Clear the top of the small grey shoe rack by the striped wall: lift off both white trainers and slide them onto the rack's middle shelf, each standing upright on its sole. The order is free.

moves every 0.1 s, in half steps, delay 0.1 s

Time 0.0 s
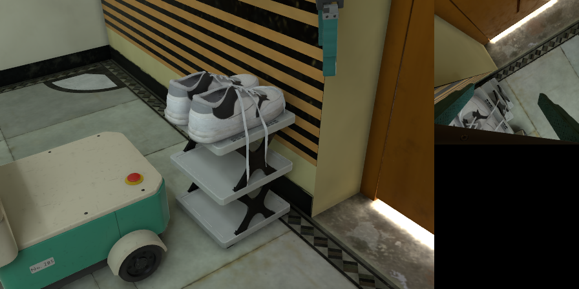C532 R551583467510599507486508401128e460482427

hold
R496500502500510500500
R489502505501524497500
R487502505501524497500e465532521
Re465544536
Re470548549
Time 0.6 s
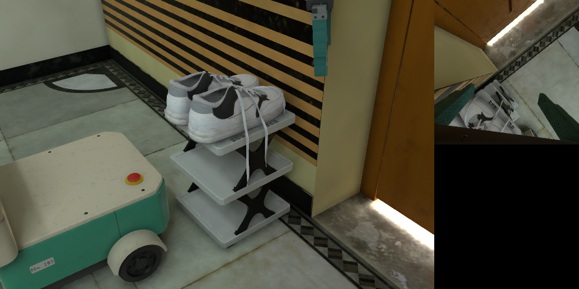C532 R550583467512599506473509404128e455486429

Re473548554
Re476546557
Re479542559
R503500501e482540561
Re486536562
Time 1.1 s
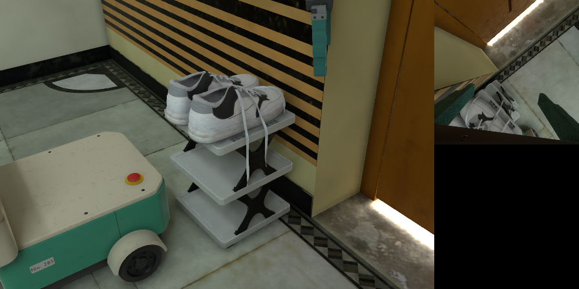C532 R550583467511599506473509404128e448498443

Re489532563
Re491530562
Re493526561
Re495522556
Re498518553
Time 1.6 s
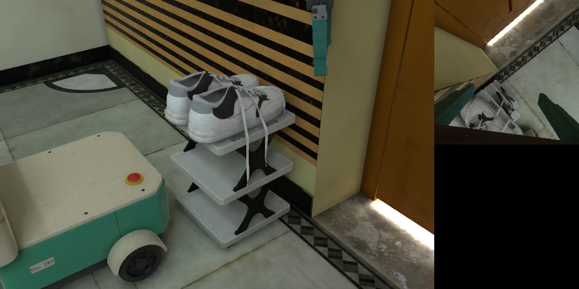C532 R550583467511599506473509404128e445506459

Re499516550
Re500514548
Re502510542
Re503508538
R494500502499514498460
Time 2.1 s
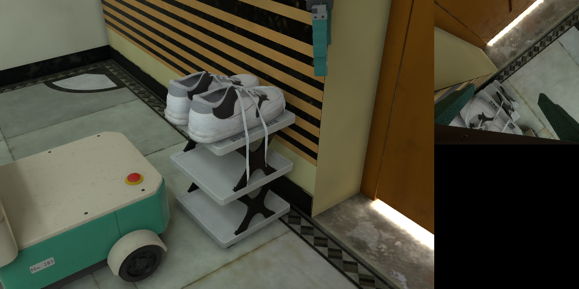C532 R550583467511599506473509404128e445510472

R483502505498536496460
R475504508500552496460
R472504511500560496460
R471504510498562496464
R470504510498562494500
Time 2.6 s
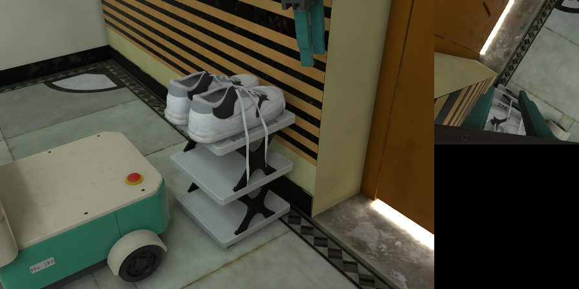C532 R544584469516599501438511422040e439513486

R469502508498562494500
R467504509498564496500
R468504507497564497500e476500562
R467504509495562498500
R467502509494562496500
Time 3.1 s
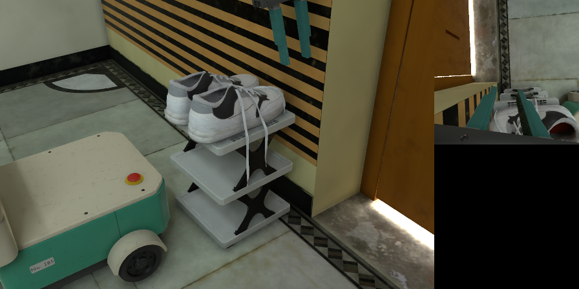C532 R535585471518598489406514470040e430515504

R467504509494562496500
R467504509495562498500e490494545
R464504508496562500500e496492543
R463504509496564500500
R463504511493564499500
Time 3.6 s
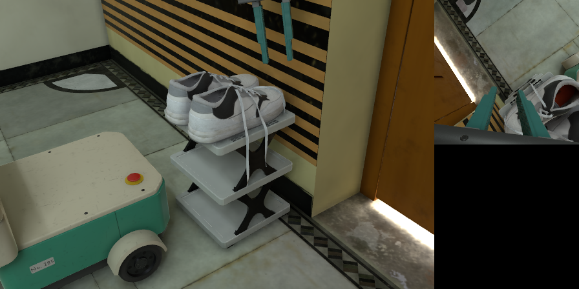C532 R526586474510597477405516526040e426513517

R463504511494562500500e505492533
R463504511494562500500e511492532
R463502509494564502500e515492531
R462502513494564502500e518490529
R462504513494562502500e521490530
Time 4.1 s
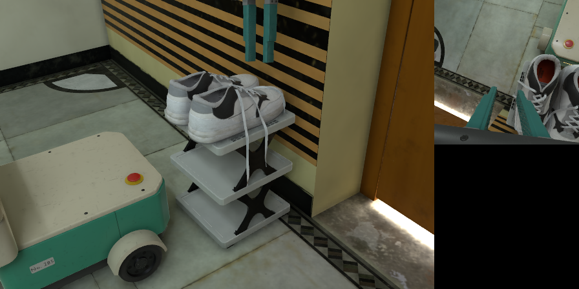C532 R516586476494595470436519574040e428511527

R462504513494562502500e524488531
R460504514495562504500e529486534
R461504516497562503500e533484534
R463502515497564503500e535484533
R463502515496564506500e539482532
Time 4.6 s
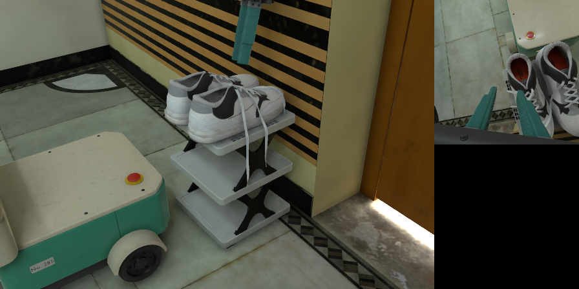C532 R506588480476594475487522597040e434507536

R464504517498562505500e541480531
R463504520498562505500e540480529
R465502519499562507500e541480526
R465502519499562507500e542480524
R465502519500562506500e541478522
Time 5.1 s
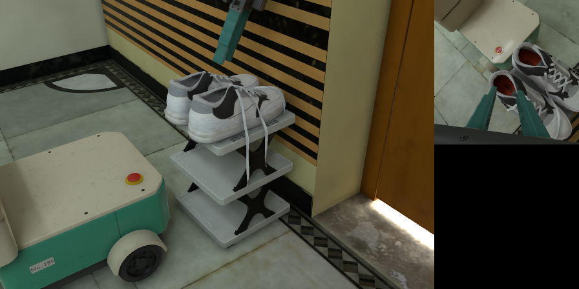C532 R496588485461592492542525587040e445502544

R467502520500562506500
R467502520500562506500
R470504521500562506500
R470504521502562506500
R472502520504562505500
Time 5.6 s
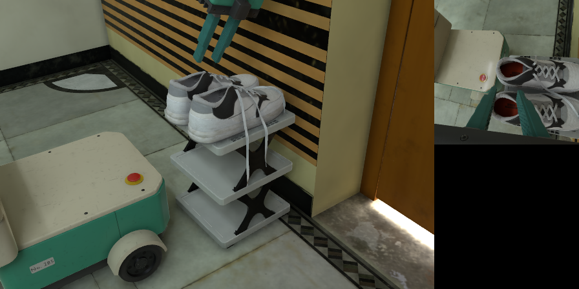C532 R487589491459590517582528550040e456497549

R471502518504562505500
R473502520503562503500
R473502520504562505500
R475502517504562505500
R475502517503564503500
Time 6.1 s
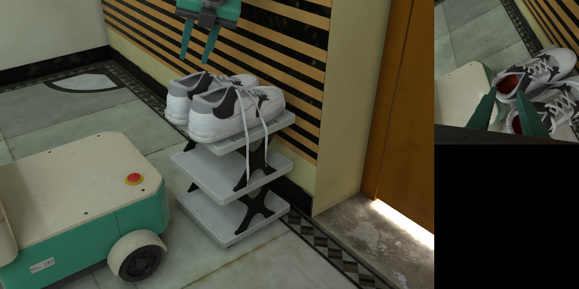C532 R479590496473587541595530497040e465492551

R476502516505564502500e525488498
R477502518505562502500e497504497
R476504514505560502500e470514501
R477504514506558500500e464516506
R480502510506554500500e468512507
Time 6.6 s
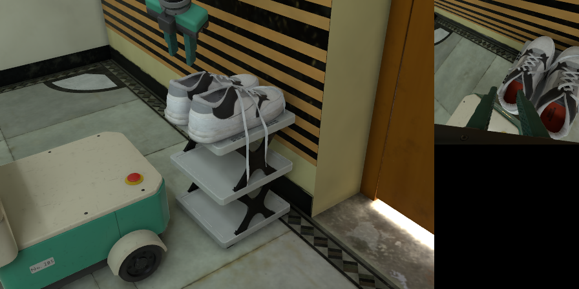C532 R473591500500585553578533447040e468490551

R488500507504538500500e479506507
R494500502502518499500e491502504
R498500501
hold
hold
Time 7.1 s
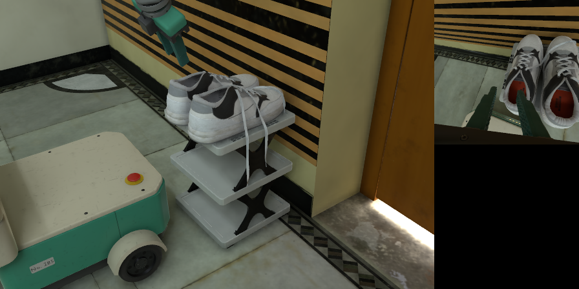C532 R470591502513584553563534431040e463492552

R496500502500512500500e493502503
R493500503502522499500e485502506
R494500502502516499500e489502505
hold
hold
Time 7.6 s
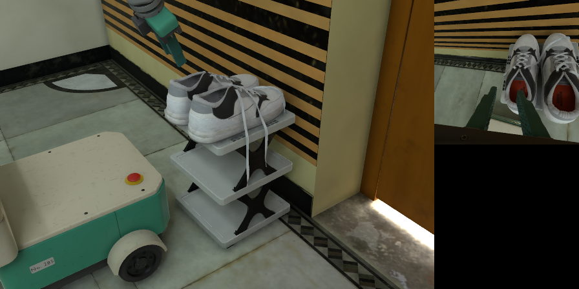C532 R469591502518583552556535425040e461492553

R501522508e481506501
R501546517500502500500e458514502
R504564524e441520503
R508572531e457514500
R510570535
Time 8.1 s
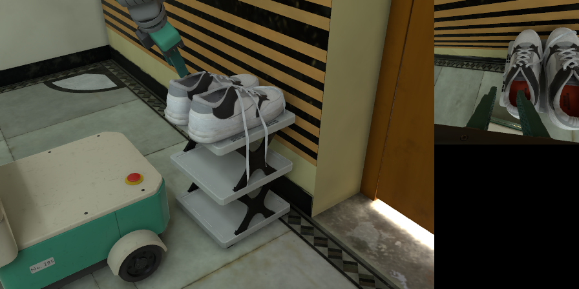C532 R470602506519583553556535425040e453495553

R513562536e478506500
R512554534e468508500
R510546530e476506499
R507536523
R507526517
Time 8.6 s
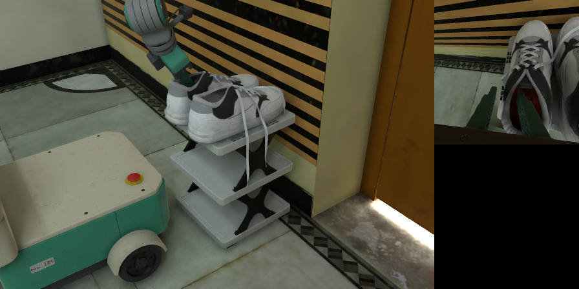C532 R473617515519583553556535425040e446497552

hold
R501502502
R500500500
R501500502500502500460
hold
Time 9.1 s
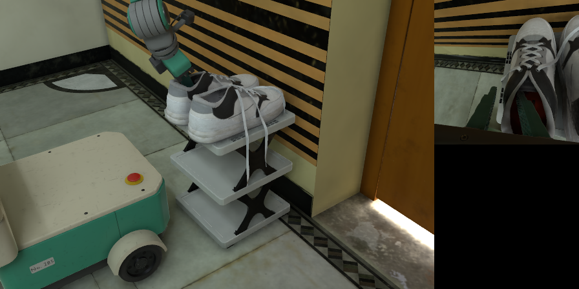C532 R473620516519583552555535424039e446498552

R500500500
hold
hold
hold
hold
R497488497
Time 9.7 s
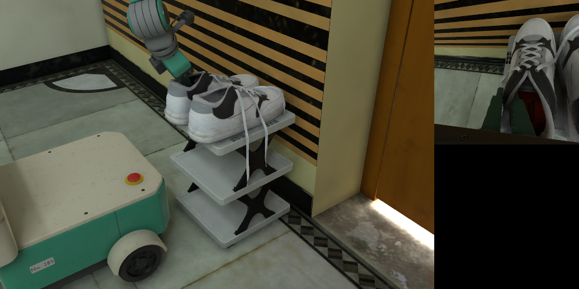C532 R473620517519583552555535424014e446498551

R493476494
R491470495
R491470495
R494480496
hold
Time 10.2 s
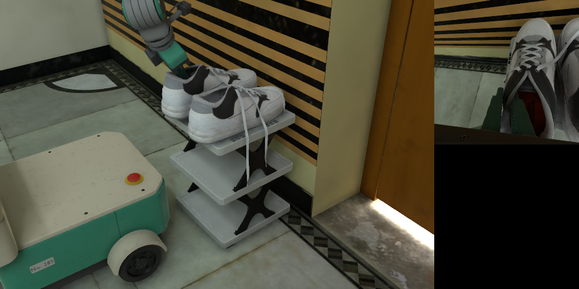C532 R472614515519584552555535424014e446496554

hold
hold
hold
hold
R484496487500500496500
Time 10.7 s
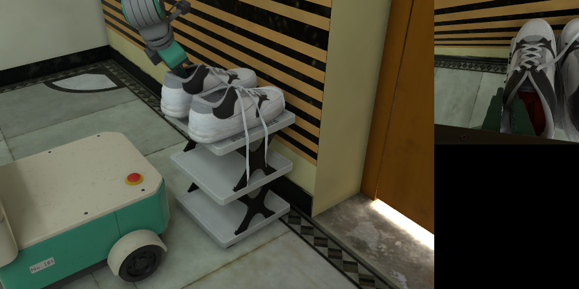C532 R471614515519583552555535424014e446496554

R464496476502500495500
R445494462504500494500e488520470
R433496454504500494500e487524462
R422498448504500494500e479528455
R416500444504500494500e474532448
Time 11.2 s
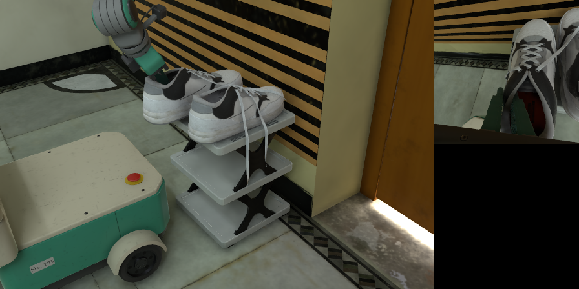C532 R459613507522581554556535425014e443500549

R415502440504500494500e474532442
R412504439502500495500e472530438
R412504439503500497500e472528436
R413506441503502497500e473526433
R413512441e472524432
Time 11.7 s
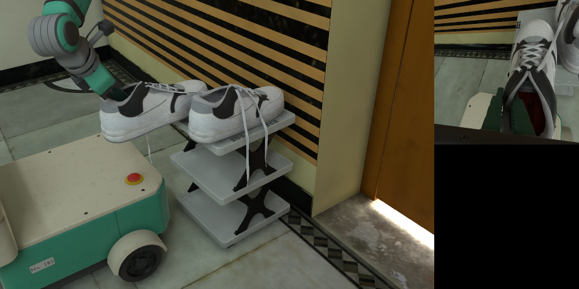C532 R436614491526578557557535426014e436508533

R414518442e472520432
R422526448497500503500e477516438
R436536455494500507500
R459542474492498512500
R480542489490498513500
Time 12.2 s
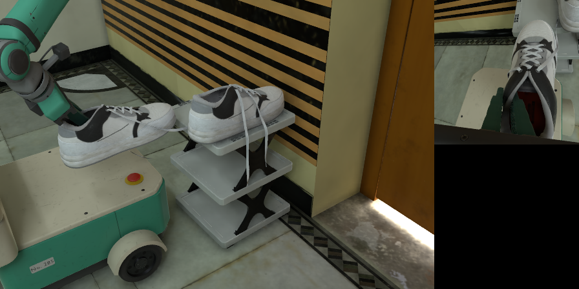C532 R416622477524580555556535425014e429513515

R495526498492500507500
hold
hold
hold
hold
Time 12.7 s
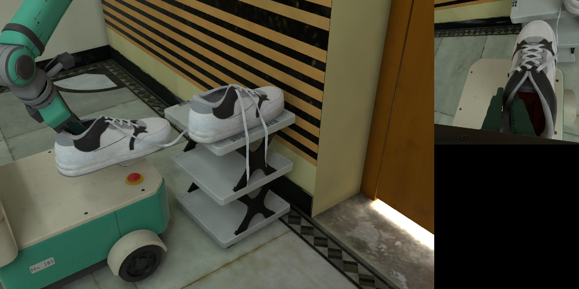C532 R414627476520583552554535423014e428513515

hold
hold
hold
hold
hold
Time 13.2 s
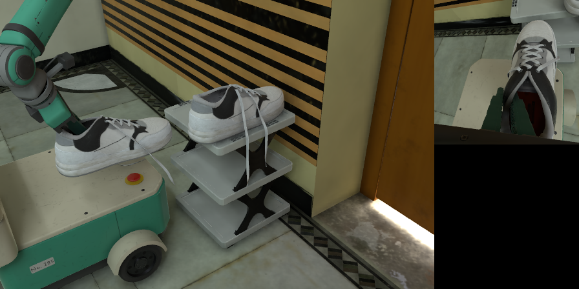C532 R414626476520583552554535423014e428513515

hold
hold
hold
hold
hold
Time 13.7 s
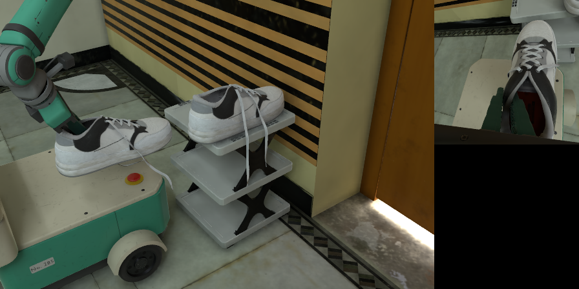C532 R414626476520583552554535423014e428513515

hold
hold
hold
hold
hold
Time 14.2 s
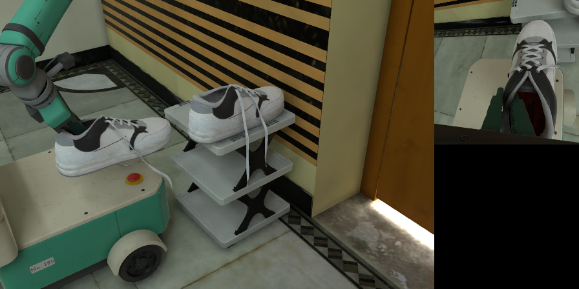C532 R414626476520583552554535423014e428513515

R511512506495498504500
R521528513493498509500
R533536523492498512500
R543538530489498511500
R555538538491500510500e520488544
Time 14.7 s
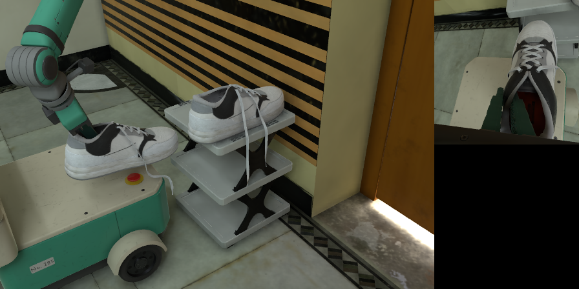C532 R419633480512587548552535422014e430512519

R563536543492500507500e522488538
R565532547493500505500
R564528545494500502500
R560524540496500502500
R555522538
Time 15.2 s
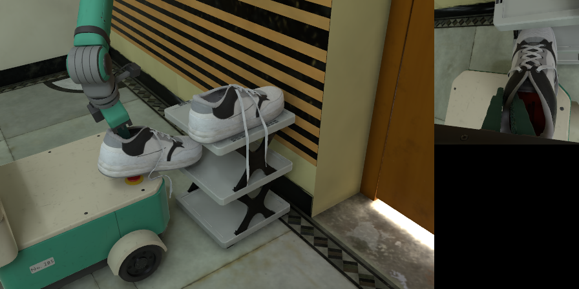C532 R436642491505591542549534420014e434509530

R547520535500500500500
R540516529e513496505
R531512522499500498500
R524510516498500501526
R512506508
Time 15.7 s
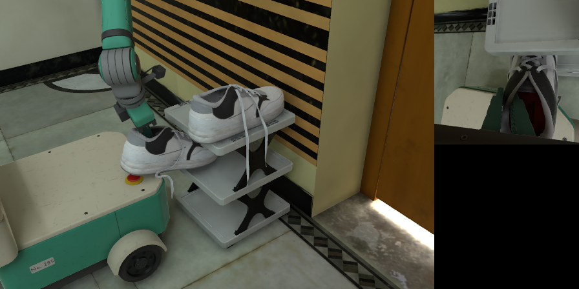C532 R446648499503591541549534420014e436509532

hold
R500500500
hold
hold
hold
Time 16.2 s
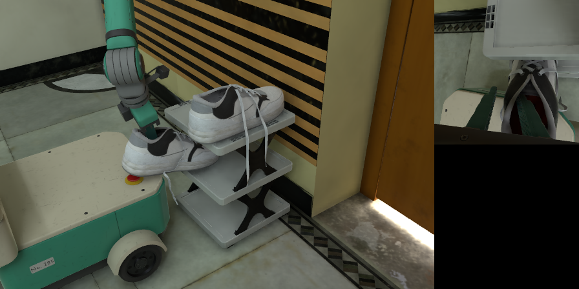C532 R447648500503591541549534420040e437508532

R499484492
R498466486
R500450478
R498442473499500498500
R499438470494498492500e507486532
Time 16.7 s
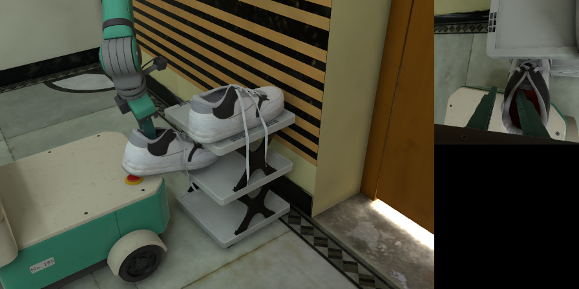C532 R447640496503591540549534420040e437507535

R500442470489498485500
R503450471483498481500
R500458468480496478500
R493468468480496478500
R488478466483496479540
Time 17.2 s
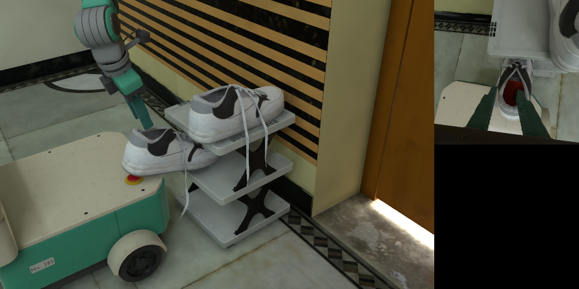C532 R447626488517594528555515418040e437503546

R489488472487496484540
R489492479488498487540
R493496488
hold
hold
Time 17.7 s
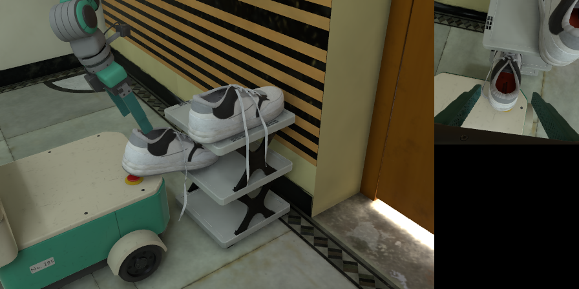C532 R444624482528594519558500418101e434502548

hold
hold
hold
hold
hold
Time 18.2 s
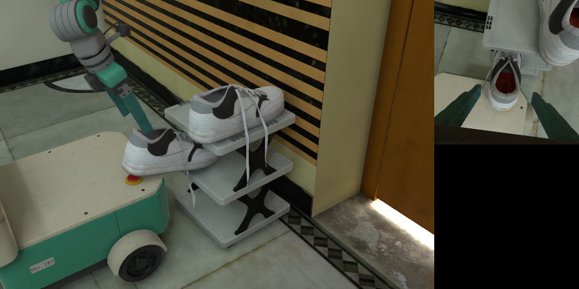C532 R444624483527594520558500418101e434502548

hold
hold
hold
hold
hold
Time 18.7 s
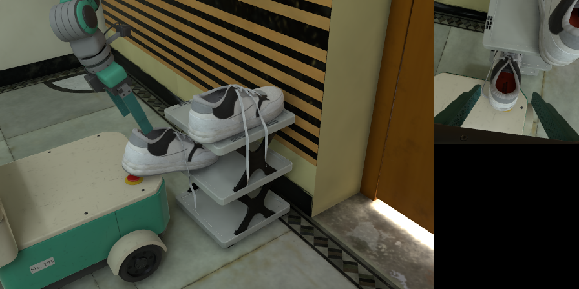C532 R444624483527594520558500418101e434502548

hold
hold
hold
hold
hold
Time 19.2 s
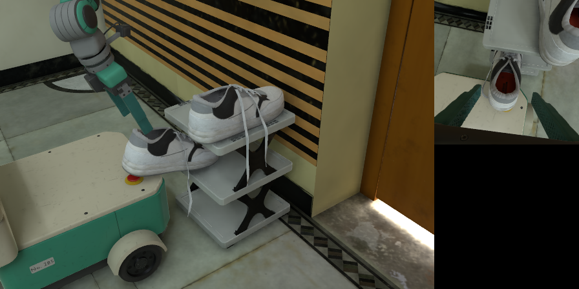C532 R444624483527594520558500418101e434502548

hold
hold
hold
hold
hold
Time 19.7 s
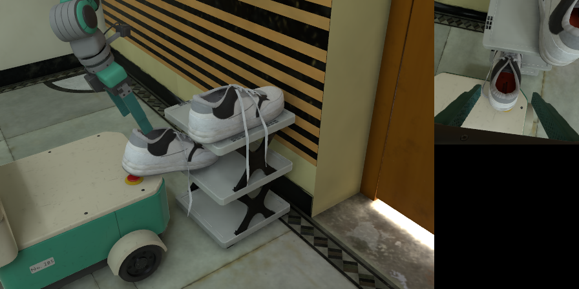C532 R444624483527594520558500418101e434502548

hold
hold
hold
hold
hold
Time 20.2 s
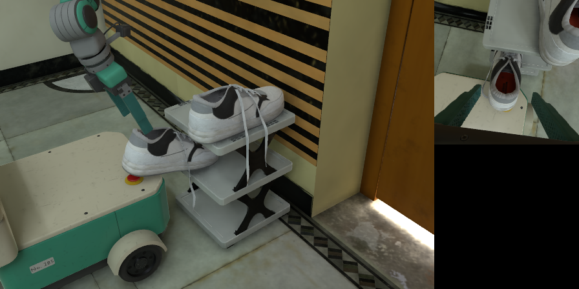C532 R444624483527594520558500418101e434502548

hold
hold
hold
hold
hold
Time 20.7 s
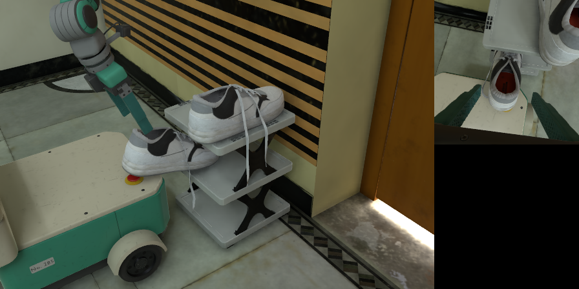C532 R444624483527594520558500418101e434502548

hold
hold
hold
hold
hold
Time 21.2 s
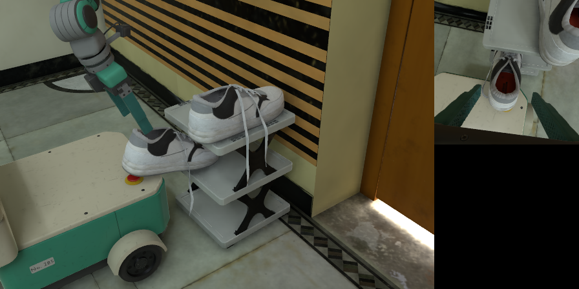C532 R444624483527594520558500418101e434502548

hold
R501522502
R503544501e502510480
R503562503498500501500e503514471
R504570505e499516466
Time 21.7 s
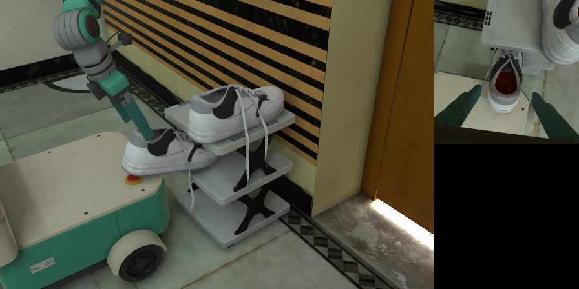C532 R445630483528594520558500418101e434503545

R504568505e496518463
R504560505
R504548505
R503532503
R503516501
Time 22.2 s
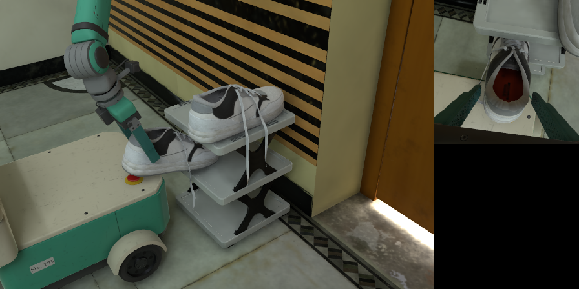C532 R446646484527594519558500418101e433507536

hold
hold
R500498500500500500460
R500500500500500500460
R499500498500500500460
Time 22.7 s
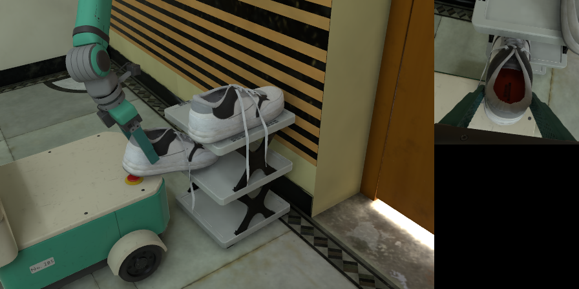C532 R446647484527594519558500418086e432508535

R499500498500500500490
R499500498500500500490
R499500498500500500490
hold
hold
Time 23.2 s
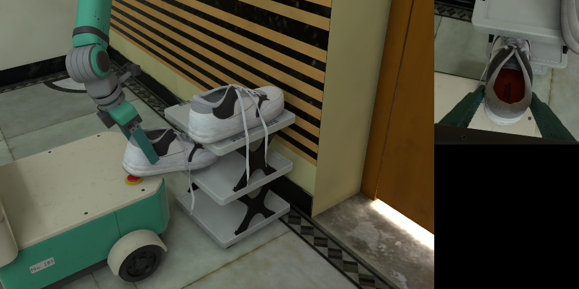C532 R446648484527594520558500418086e432508534

hold
hold
hold
hold
hold
